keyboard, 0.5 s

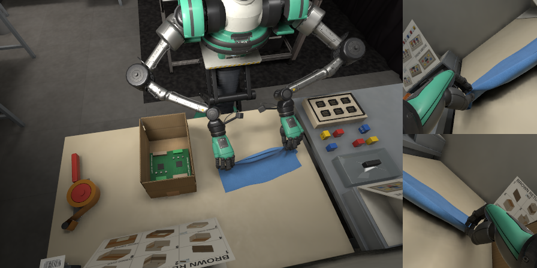R 109 862 368, 7 96 -26, 30 -27 -92, 0, tips 17 45 122, 22 59 125, 5 58 125, -12 53 121, -27 56 109. L 365 856 450, 9 96 -26, -29 27 92, 0, tips 16 -45 122, 19 -59 126, 4 -56 125, -13 -51 122, -27 -54 109. Base. Camera 1711, 0 86 51, 100 0 0

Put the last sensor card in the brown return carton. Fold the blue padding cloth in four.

R> a2 f6 w6 L> a2 f5 w6
